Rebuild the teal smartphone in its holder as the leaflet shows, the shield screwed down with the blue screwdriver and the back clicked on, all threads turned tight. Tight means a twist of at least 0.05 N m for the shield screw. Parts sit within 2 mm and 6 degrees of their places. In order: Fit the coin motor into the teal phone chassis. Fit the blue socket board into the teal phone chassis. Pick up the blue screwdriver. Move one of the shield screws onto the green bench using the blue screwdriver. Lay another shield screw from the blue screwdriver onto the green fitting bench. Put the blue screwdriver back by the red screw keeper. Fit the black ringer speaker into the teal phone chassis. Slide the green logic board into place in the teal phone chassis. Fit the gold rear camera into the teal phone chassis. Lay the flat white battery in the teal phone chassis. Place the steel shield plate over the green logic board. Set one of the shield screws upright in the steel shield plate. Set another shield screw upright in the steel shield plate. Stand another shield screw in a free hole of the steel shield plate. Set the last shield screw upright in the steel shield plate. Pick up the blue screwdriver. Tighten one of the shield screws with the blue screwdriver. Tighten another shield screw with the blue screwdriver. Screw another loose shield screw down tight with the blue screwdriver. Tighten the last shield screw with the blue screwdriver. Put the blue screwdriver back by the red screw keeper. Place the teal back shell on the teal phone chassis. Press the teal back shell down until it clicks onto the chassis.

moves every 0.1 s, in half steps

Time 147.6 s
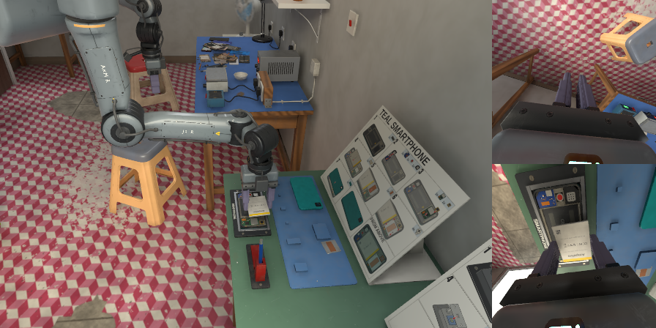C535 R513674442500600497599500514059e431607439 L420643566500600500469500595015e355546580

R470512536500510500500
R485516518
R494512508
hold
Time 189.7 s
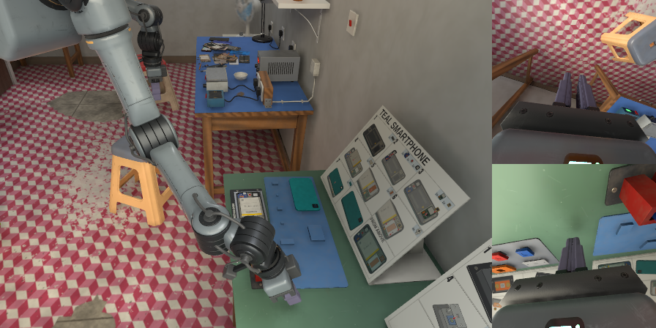C535 R532673366552585505490500599000e450611429 L420651566500600500469500595015e355554580

R465488503508500419500e433514485
R470488506510498425500e423510459
R476500504507500447500e436504456
R484514501505500473500e456500464
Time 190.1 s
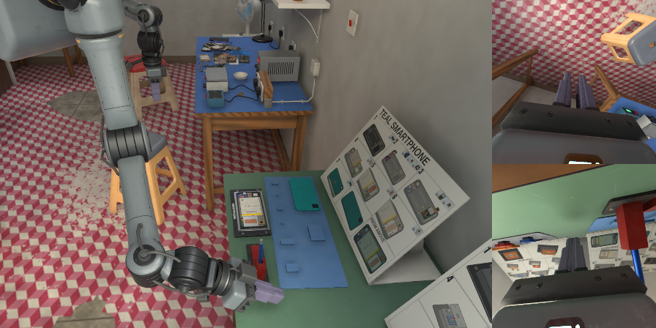C535 R524672366587548508490501600000e436614424 L420651566500600500469500595015e355554580

R494524502502500489500e473498469
R498530501e482496472
R499528503e490496478
R498524501e499498485
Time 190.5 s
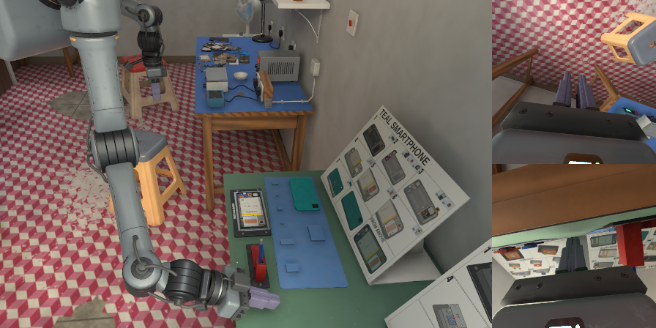C535 R523677366590544509490500600000e431613418 L420651566500600500469500595015e355554580

R500514500
hold
hold
R501500502500500500513
hold
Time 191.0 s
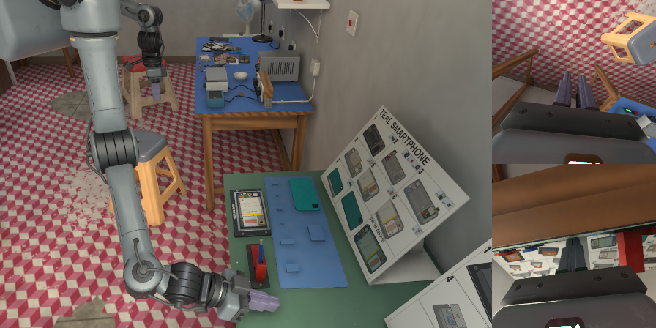C535 R523679366590544509490500600000e431613417 L420651566500600500469500595015e355554580

hold
hold
hold
hold
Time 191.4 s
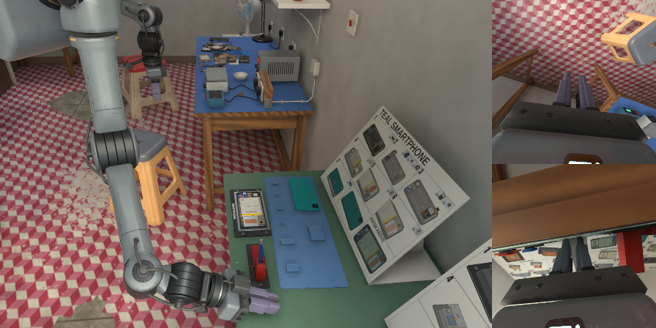C535 R523679366590544509490500600013e431613417 L420651566500600500469500595015e355554580

hold
hold
hold
hold
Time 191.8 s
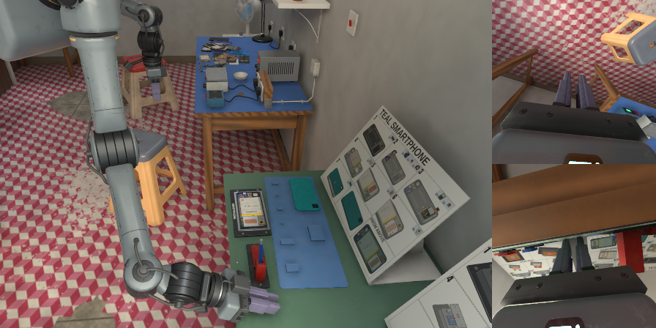C535 R523679366590544509490500600013e431613417 L420651566500600500469500595015e355554580

hold
R504490499
R508478499
R525476498
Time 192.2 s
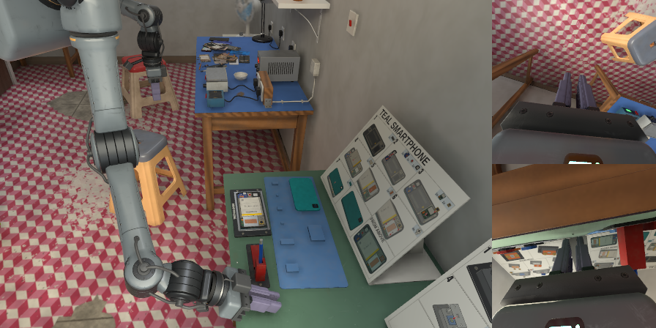C535 R524677366590544508490500600013e431613418 L420651566500600500469500595015e355554580

R544482498501498502500
R551490495498498513500
R549500496497500528500
R541510497495502546500e535498505
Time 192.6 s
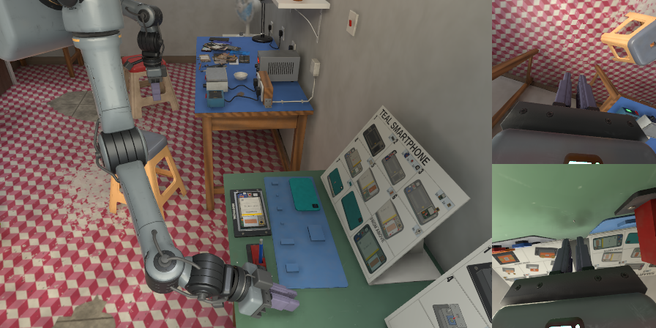C535 R534675365584553509490500599013e437612417 L420651566500600500469500595015e355554580

R533518497495500559500e541494497
R526514495493500555500
R518510496495500546500
R508508497497500528500
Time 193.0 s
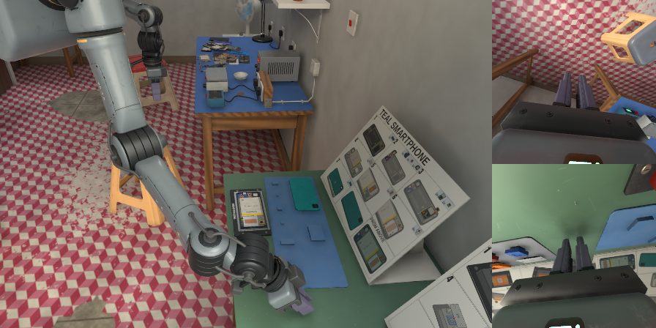C535 R540678365557582506490500599013e445610415 L420651566500600500469500595015e354554580

hold
hold
hold
R501500502500500500500
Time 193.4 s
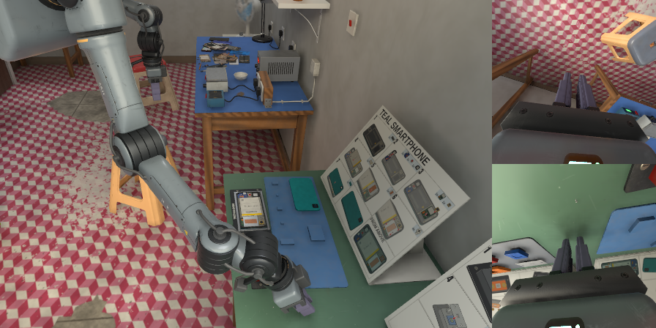C535 R540678364553585506490500599013e446610414 L420651566500600500469500595015e354554580

hold
R498500501499500503497
R486502503496492514496
R469504508491482530500
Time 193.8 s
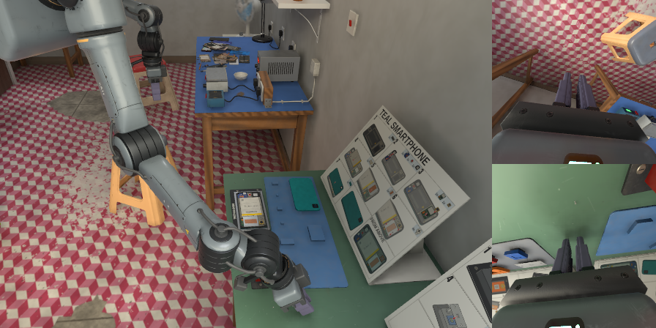C535 R539678365549587506487501599010e446610413 L420651566500600500469500595015e354554580

R455504509487472549500
R444506511485466560500
R450504509485468554500
R460504505489476542500
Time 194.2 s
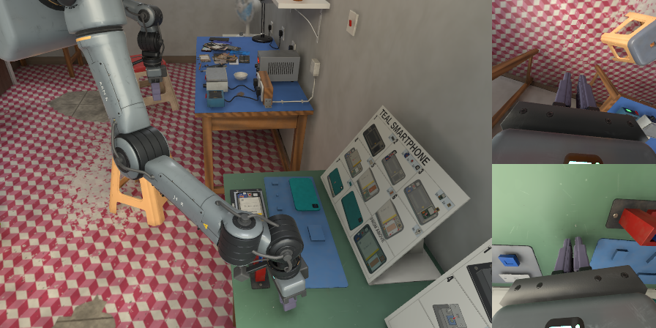C535 R529679367511599502465502594008e449607407 L420651566500600500469500595015e354554580

R474508505494486525500
R488514502
R494512502
hold
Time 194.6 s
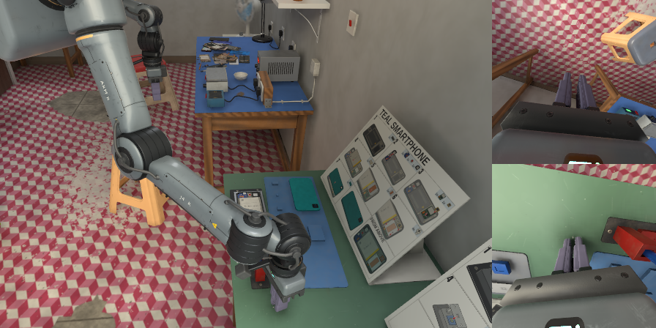C535 R525682368500600500459500591008e451606405 L420651566500600500469500595015e354554580

hold
hold
hold
R498504501
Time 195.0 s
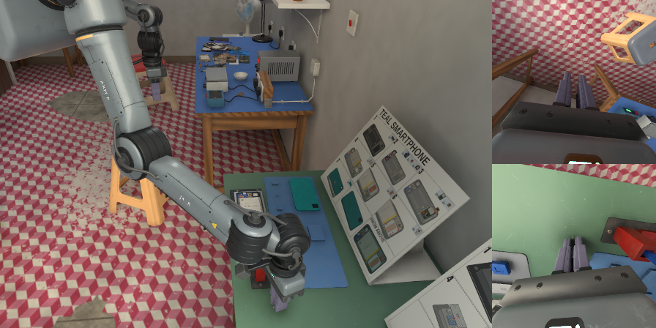C535 R525682368500600500459500591008e451606405 L420651566500600500469500595015e354554580

R498506501
hold
R500502500
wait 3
R500502500500500500497
hold
hold
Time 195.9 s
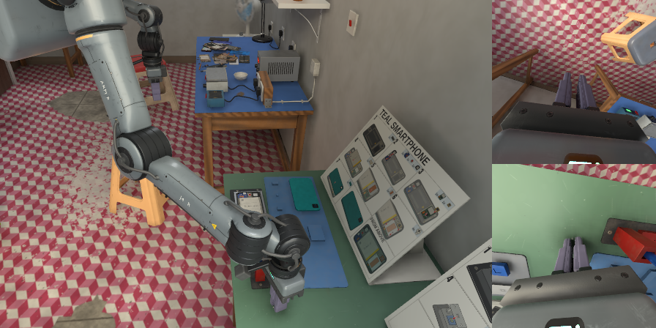C535 R525682368500600500459500591008e451606405 L420651566500600500469500595015e354554580

hold
hold
R500502500500500500504
hold
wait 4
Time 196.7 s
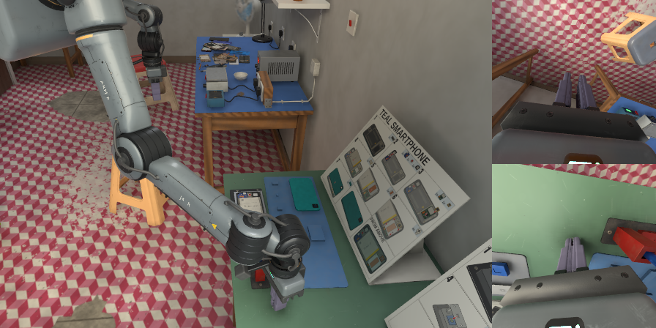C535 R525682368500600500459500591002e451606405 L420651566500600500469500595015e354554580

R502492499
R504482501
R510482505
R515488507
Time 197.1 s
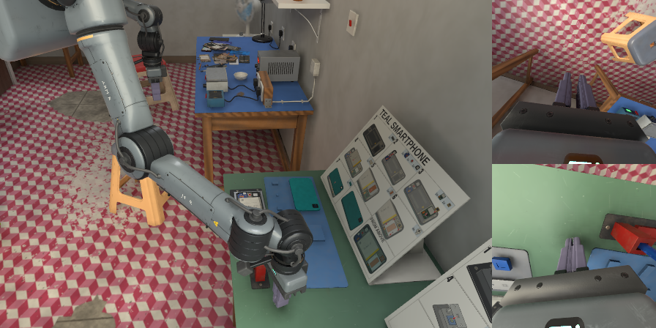C535 R526679369500600500459500591002e452606406 L420651566500600500469500595015e355554580

R510492505
hold
hold
hold
hold
